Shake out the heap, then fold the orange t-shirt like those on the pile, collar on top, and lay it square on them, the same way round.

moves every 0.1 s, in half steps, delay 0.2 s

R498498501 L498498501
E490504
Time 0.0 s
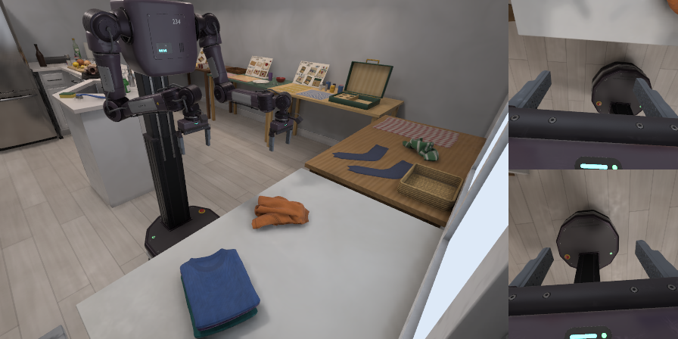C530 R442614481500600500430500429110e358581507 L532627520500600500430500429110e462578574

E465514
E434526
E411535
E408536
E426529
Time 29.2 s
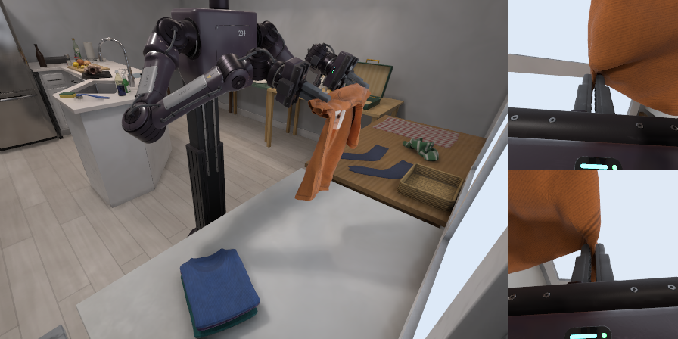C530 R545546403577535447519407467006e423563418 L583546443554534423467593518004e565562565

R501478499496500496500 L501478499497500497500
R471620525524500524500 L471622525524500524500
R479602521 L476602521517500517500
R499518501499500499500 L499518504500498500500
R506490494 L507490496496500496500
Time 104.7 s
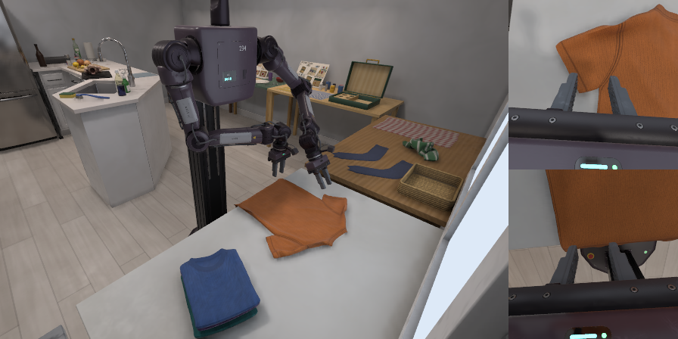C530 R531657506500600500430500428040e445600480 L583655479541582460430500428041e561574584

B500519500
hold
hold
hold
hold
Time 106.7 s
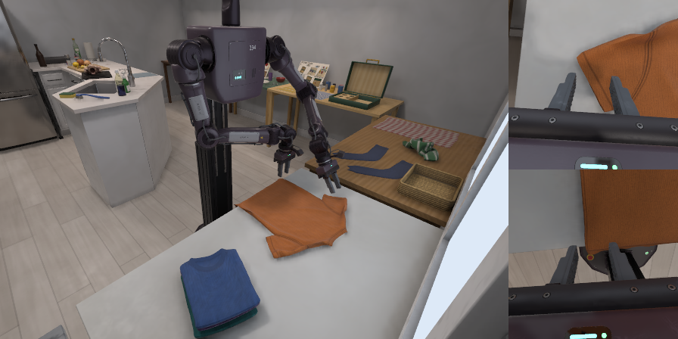C530 R538663515500600500430500428040e452600488 L596663482541582460430500428045e568579586

R497526500 L503524494
R497526500 L503522497
R497524500 L500518497
L499510499
R497502500 L497502500501500499500
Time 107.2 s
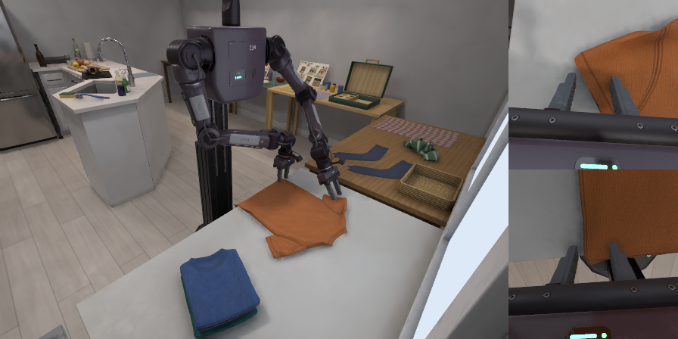C530 R539670515500600500430500428040e453600488 L598670480541582460430500428045e566581581

hold
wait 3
R497502500501500499497 L497502503500500500497
hold
hold
L497502500501502499497
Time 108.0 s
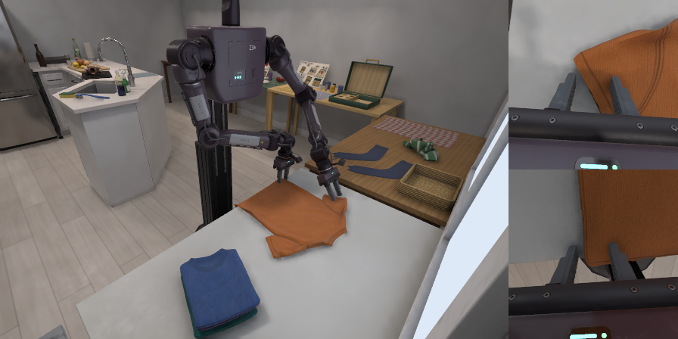C530 R538672515500600500430500428041e453600488 L598671480541582460431500428045e566582580

hold
R497502500500500500497 L497502503501500501497
hold
R497502500500500500497 L500502503501500499497
hold
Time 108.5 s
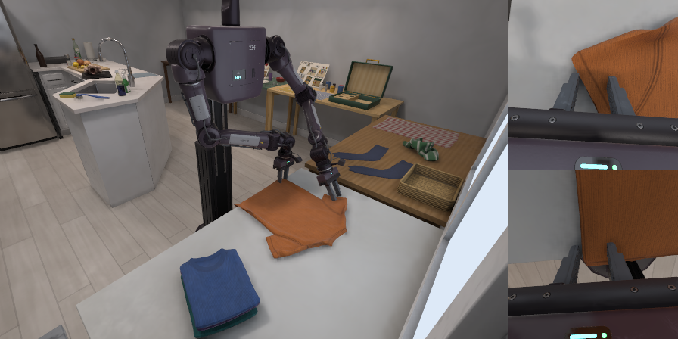C530 R538672515500600500430500428035e453600488 L598671480541582459430500429037e566582580

R497502500501500499497 L499502504501500499497
hold
R497502500500500500497 L497502503503498500497
hold
R497502500500500500497 L499502501500500500497
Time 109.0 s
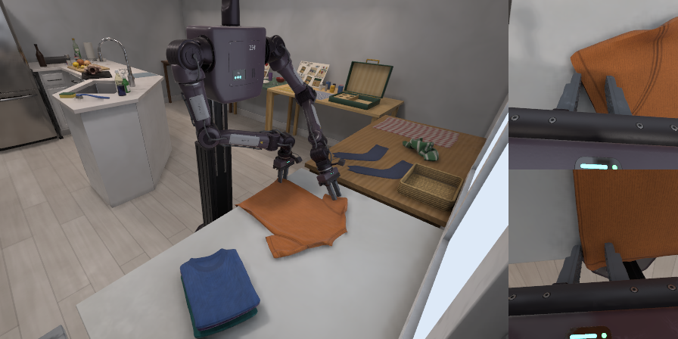C530 R538672515501600500430500428029e453600488 L598671480541581459430500429031e566582581

hold
R499502499501500499497 L499502504503500500497
L499502504503500500500
R497502500500500500497 L499502501500500500497
hold
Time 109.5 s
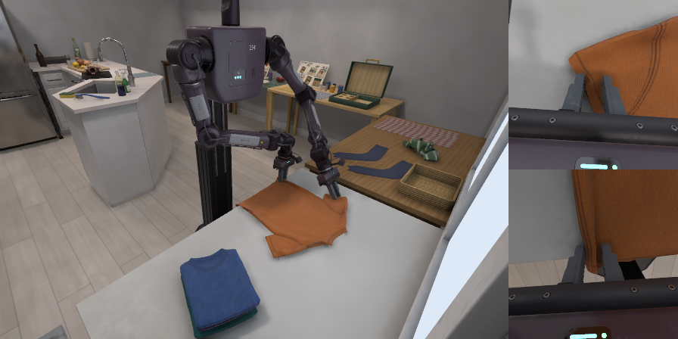C530 R538672515500600500430500428021e453600488 L598671480541582459430500428023e566582580

R497502500500500500497 L497502503501500499497
hold
R497502500500500500497 L497502503501500501497
hold
R497502500501500499497 L499502504501500499497
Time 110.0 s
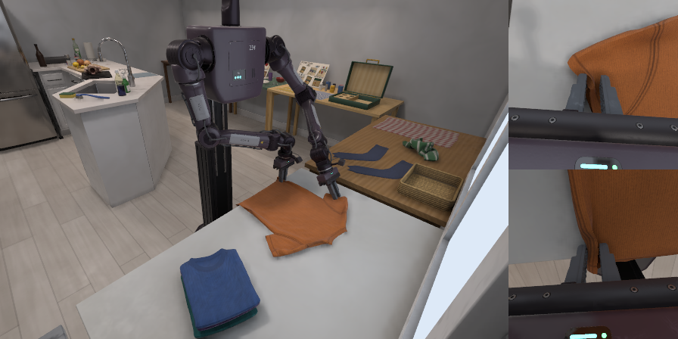C530 R538672515500600500430500428016e454600488 L598671480541581459430500428017e566582580

hold
R497502500500500500497 L497502503503500500497
hold
R497502500500500500497 L499502501500500500497
hold
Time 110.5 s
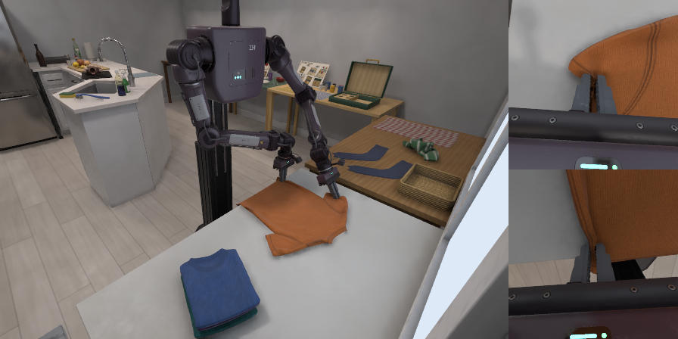C530 R538672515500600500430500429007e453600488 L598671480541582460430500429008e566582580

hold
hold
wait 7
R497502500e506500494
Re509498489
hold
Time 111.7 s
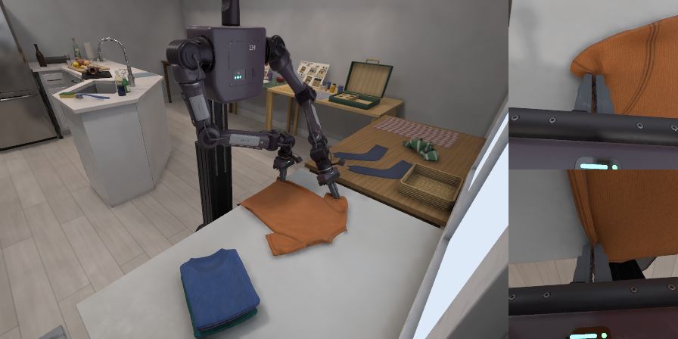C530 R539672515500600500430500428003e453600488 L598671480541582459430500429004e566582581

R496500499503500500500e506500492 L497496500
R496494499506500497500 L494482500504500499500
R496488499509500492500 L493468496504500496500
R494484497510500490500 L490460493506498494500e510490496
R493482496510500490500 L486460491507498493500
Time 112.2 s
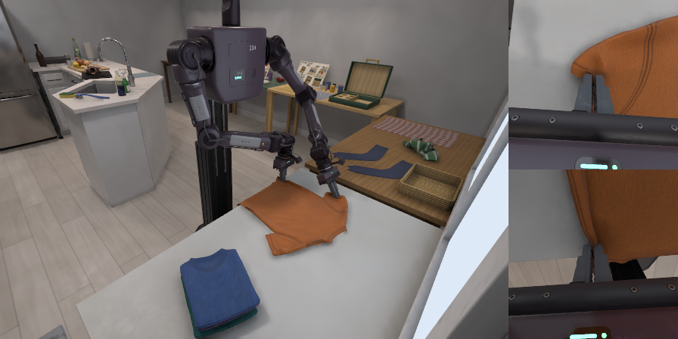C530 R539671515502600502430503428003e454600485 L598668480542582461430502429003e566582581

R494482497510500490500 L485462487506500494500
R493484496510500490500 L483464486506500494500
R493484496511500489500 L480466483506500494500
R492486494511500489500 L476470479506500494500
R489486491510500490500 L473470476507500493500
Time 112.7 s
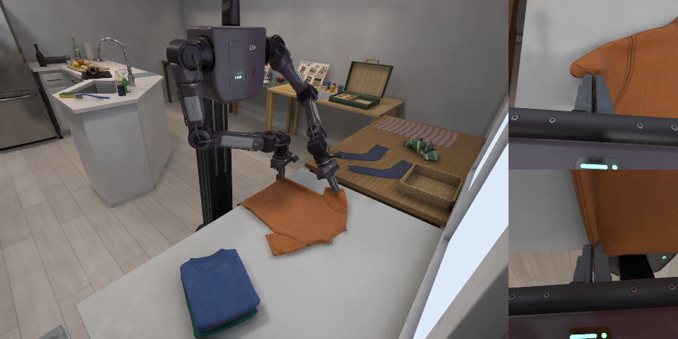C530 R537667514512599512431517429003e445601486 L594658476546582466431509428003e568580580

R489486491510500490500 L466470471507500493500
R487486490511500489500 L464472468507500493500
R487486490511500489500 L464474466506500494500
R487488490511500489500 L459478464506500494500
R486492489511500489500 L459484464507500493500
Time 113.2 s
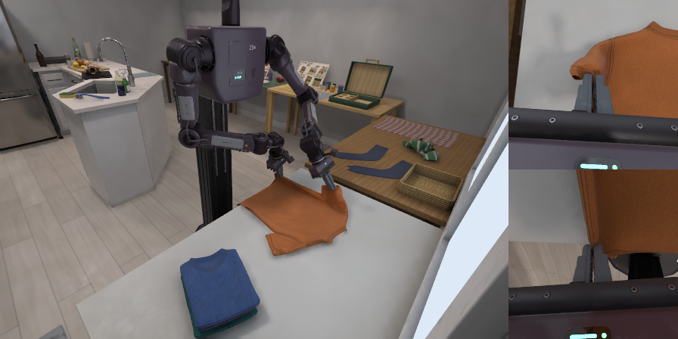C530 R535663512522595523434531432003e436601489 L586650469551581471432518429003e567582572

R486494489510500487500 L461488466506500492500
R486496489510500487500 L461494466506500492500
R486498489511500489500e484498507 L459502464507500493500
R486500489513500490500e487498501 L458506463506500494500
R486500489511500489500e487498504 L458510463506500494500
